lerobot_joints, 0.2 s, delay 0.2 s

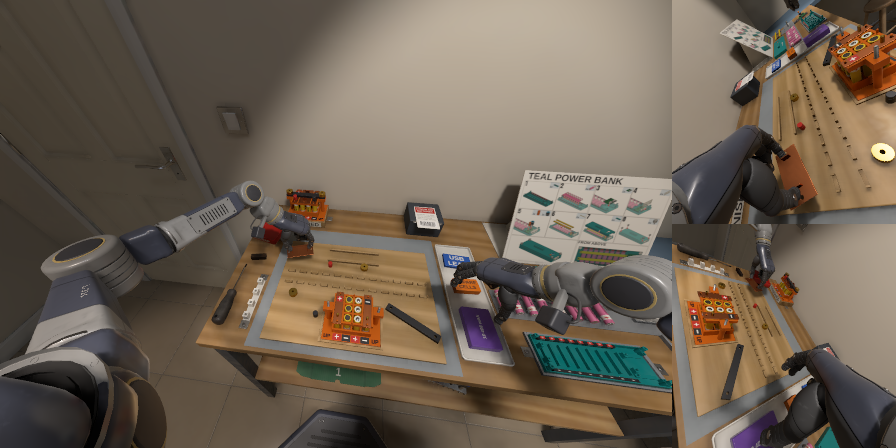R joints 91 94 -93 120 99 -49 -12, 393 -265 1007, 0 0 -100, 79 61 0, 86, tips 15 -4 124, 24 97 125, 6 97 125, -10 41 66, -22 39 59. L joints 44 77 -92 65 111 -61 -61, 568 186 909, 1 1 -100, -29 96 1, 28, tips 15 -17 124, 15 -76 125, 6 -43 69, -10 -40 61, -21 -40 55. Torso joints 598. Base. Camera 116 10 1463, 72 9 -69, 13 -99 0
{"right_j1.pos": 90.7, "right_j2.pos": 93.5, "right_j3.pos": -92.8, "right_j4.pos": 119.9, "right_j5.pos": 98.6, "right_j6.pos": -48.9, "right_j7.pos": -11.6, "right_grip.pos": 90, "right_thumb_x.pos": 15.1, "right_thumb_y.pos": -3.8, "right_thumb_z.pos": 124.4, "right_index_x.pos": 23.8, "right_index_y.pos": 97.4, "right_index_z.pos": 125.4, "right_middle_x.pos": 6.4, "right_middle_y.pos": 97.1, "right_middle_z.pos": 125.1, "right_ring_x.pos": -10.1, "right_ring_y.pos": 40.6, "right_ring_z.pos": 65.6, "right_little_x.pos": -21.8, "right_little_y.pos": 39.2, "right_little_z.pos": 59.4, "left_j1.pos": 44.1, "left_j2.pos": 77.3, "left_j3.pos": -92.1, "left_j4.pos": 65.5, "left_j5.pos": 110.6, "left_j6.pos": -61.3, "left_j7.pos": -61.3, "left_grip.pos": 29, "left_thumb_x.pos": 15.0, "left_thumb_y.pos": -17.1, "left_thumb_z.pos": 124.2, "left_index_x.pos": 14.6, "left_index_y.pos": -76.3, "left_index_z.pos": 125.3, "left_middle_x.pos": 6.4, "left_middle_y.pos": -43.4, "left_middle_z.pos": 69.2, "left_ring_x.pos": -9.8, "left_ring_y.pos": -40.3, "left_ring_z.pos": 61.5, "left_little_x.pos": -20.8, "left_little_y.pos": -39.8, "left_little_z.pos": 55.4, "t1.pos": 597.8, "forward.pos": 0.0, "left.pos": 0.0, "turn_left.pos": 0.0}

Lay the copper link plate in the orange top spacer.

{"right_j1.pos": 90.6, "right_j2.pos": 93.5, "right_j3.pos": -92.9, "right_j4.pos": 119.8, "right_j5.pos": 98.6, "right_j6.pos": -48.9, "right_j7.pos": -11.6, "right_grip.pos": 89, "right_thumb_x.pos": 15.2, "right_thumb_y.pos": -3.1, "right_thumb_z.pos": 124.4, "right_index_x.pos": 23.8, "right_index_y.pos": 97.5, "right_index_z.pos": 125.3, "right_middle_x.pos": 6.4, "right_middle_y.pos": 97.3, "right_middle_z.pos": 125.1, "right_ring_x.pos": -10.2, "right_ring_y.pos": 40.6, "right_ring_z.pos": 64.8, "right_little_x.pos": -21.5, "right_little_y.pos": 39.1, "right_little_z.pos": 59.4, "left_j1.pos": 50.7, "left_j2.pos": 88.4, "left_j3.pos": -101.5, "left_j4.pos": 95.3, "left_j5.pos": 93.2, "left_j6.pos": -41.3, "left_j7.pos": -9.8, "left_grip.pos": 13, "left_thumb_x.pos": 16.8, "left_thumb_y.pos": -37.9, "left_thumb_z.pos": 120.2, "left_index_x.pos": 17.0, "left_index_y.pos": -55.7, "left_index_z.pos": 121.2, "left_middle_x.pos": 6.4, "left_middle_y.pos": -43.5, "left_middle_z.pos": 64.3, "left_ring_x.pos": -9.7, "left_ring_y.pos": -41.2, "left_ring_z.pos": 56.8, "left_little_x.pos": -21.1, "left_little_y.pos": -40.6, "left_little_z.pos": 52.2, "t1.pos": 597.6, "forward.pos": -0.2, "left.pos": 0.0, "turn_left.pos": 0.0}
